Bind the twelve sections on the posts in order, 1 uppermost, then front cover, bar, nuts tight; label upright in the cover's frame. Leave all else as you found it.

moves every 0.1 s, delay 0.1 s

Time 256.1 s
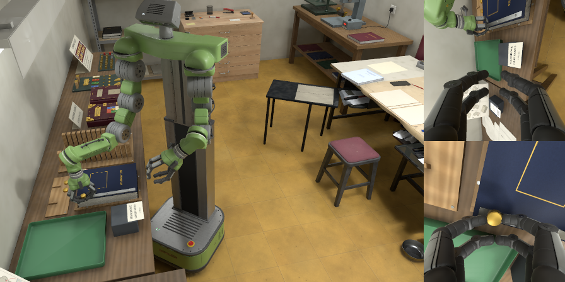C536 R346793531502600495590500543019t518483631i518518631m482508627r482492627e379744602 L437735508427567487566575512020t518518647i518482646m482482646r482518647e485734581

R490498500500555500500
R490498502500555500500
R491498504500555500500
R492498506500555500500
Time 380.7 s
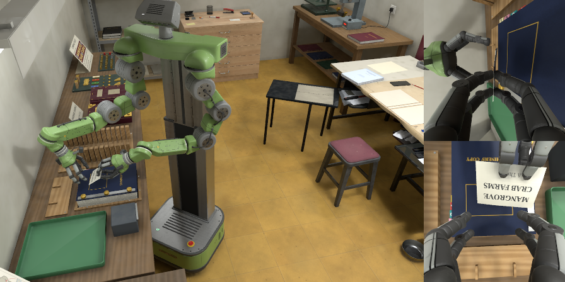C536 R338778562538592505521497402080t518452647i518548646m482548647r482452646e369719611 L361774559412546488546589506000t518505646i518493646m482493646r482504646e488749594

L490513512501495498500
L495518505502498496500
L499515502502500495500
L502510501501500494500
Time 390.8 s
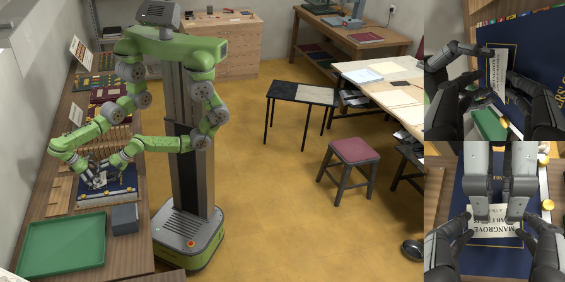C536 R352788565549586515528500404080t518452647i518548646m482548647r482452647e373721612 L361785566426564482563576515037t518527647i518473646m482473647r482527647e483749592

R497500501500504500500
R497500501499504500500
R497499500499503501500
R498499500500502501500r500500499 Lr500501500
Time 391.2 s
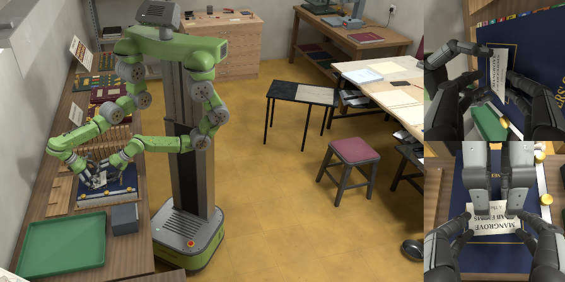C536 R351788565550586512523500403080t518452647i518548646m482548647r482452647e373721613 L361785566426564482563577515037t518527647i518473646m482473647r482527647e483749592

hold
hold
R501496501
R501493501
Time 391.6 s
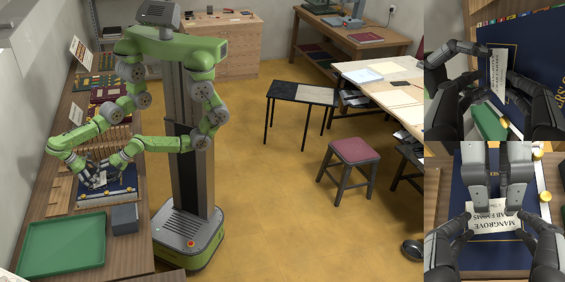C536 R350788565550586511521500402080t518452647i518548646m482548647r482452646e372721613 L361785566426564482563577515037t518527647i518473646m482473647r482527647e483749592

R502492501
R503493501
R504496501
R504498501 L500499500500501500500
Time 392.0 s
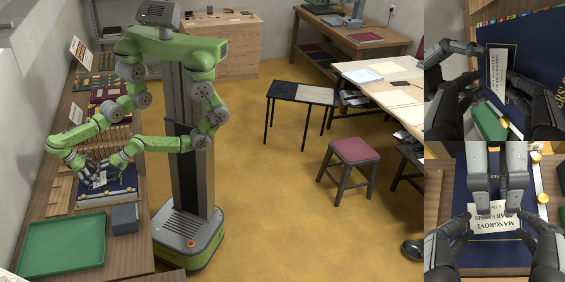C536 R350785565550586511521500402080t518452647i518548646m482548647r482452646e373720613 L361785566426564482563577515037t518527647i518473646m482473647r482527647e483749592

R503499501 L499499499500503500500
L498499499500503500500
L497499499500503500500r500499500
L497499499500503500500
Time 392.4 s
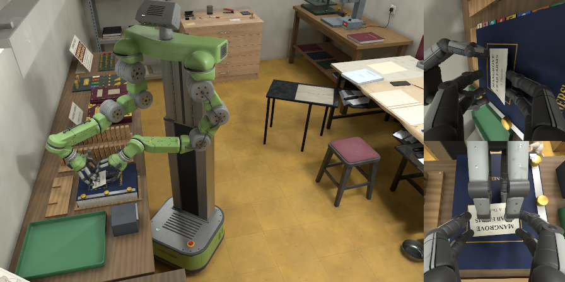C536 R351785566550586511521500402080t518452647i518548646m482548647r482452646e373719614 L360785566425565485563576513037t518527647i518473646m482473647r482528647e482749592

L498499499500503501500
L499499499500503501500
hold
hold
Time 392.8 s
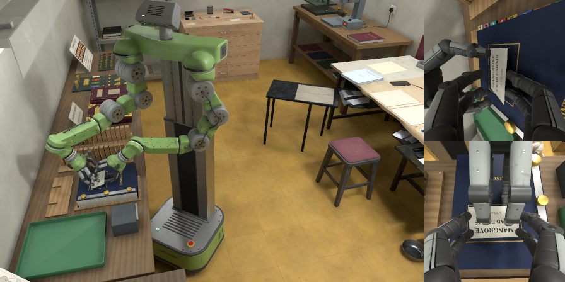C536 R351785566550586511521500402080t518452647i518548646m482548647r482452646e373719614 L359785566424564488563577510037t518527647i518473646m482473647r482527647e481749592

hold
R501503501500500499500
R501507501
R501509501
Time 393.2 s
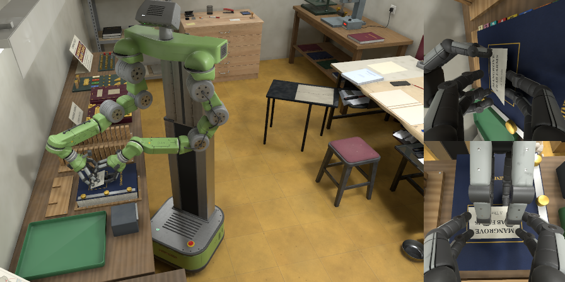C536 R351786566551586511521500402080t518452647i518548646m482548647r482452646e373720613 L359785566424564488563577510037t518527647i518473646m482473647r482527647e481749592

R500507500 Lr500501500
R501506500
R501505501
hold
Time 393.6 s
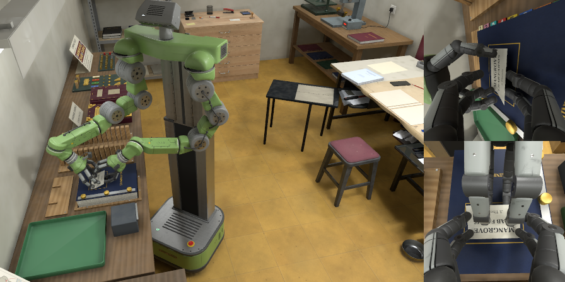C536 R351788566550586510521499402080t518452647i518548646m482548647r482452646e373722613 L359785566424564488563577510037t518527647i518473646m482473647r482527647e481749592

Rr500500501
R501505501 L501500500
L502500501
Rr500501501 L504499501
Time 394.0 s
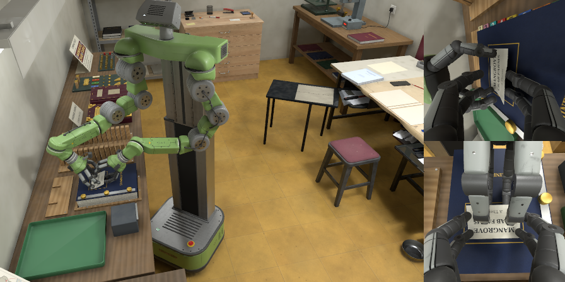C536 R351788565550586510521500402080t518452647i518548646m482547647r482451646e373722613 L359785566424564488563577510037t518527647i518473646m482473647r482527647e481749592

Rm500501500 L504499501r500499500
hold
Rr500501501
hold
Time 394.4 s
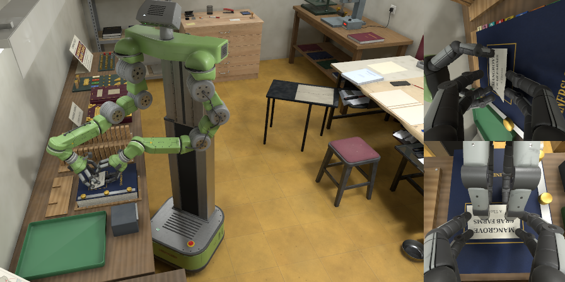C536 R351788565550586511521500402080t518452647i518548646m482548646r482451646e373722613 L360785566424564488563577510037t518527647i518473646m482473647r482527647e482749592

L500500500
hold
hold
Rr500502501 L499500500
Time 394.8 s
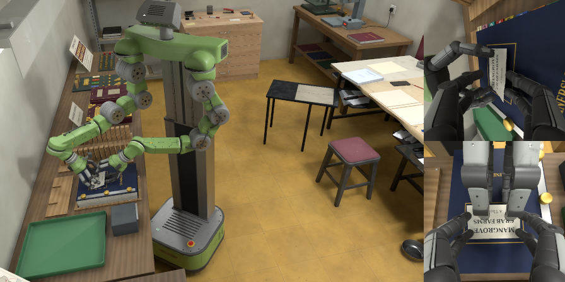C536 R351788565550586511521500402080t518452647i518548646m482548646r482452646e373722613 L360785566424564488563577510037t518527647i518473646m482473647r482527647e482749592

L499501500
hold
Rm500501501
hold
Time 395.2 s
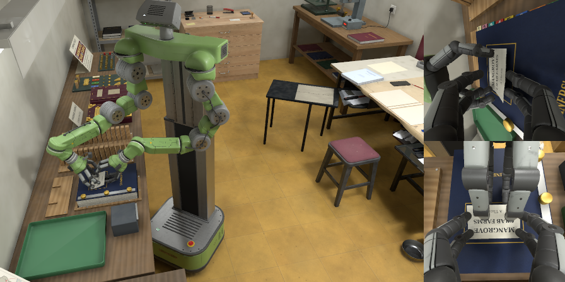C536 R351788565550586511521500402080t518452647i518548646m482548646r482452646e373722613 L360785566424564488563577510037t518527647i518473646m482473647r482527647e482749592

hold
Rr500502501 L511498502
L524496505
Rm500502500 L535492508
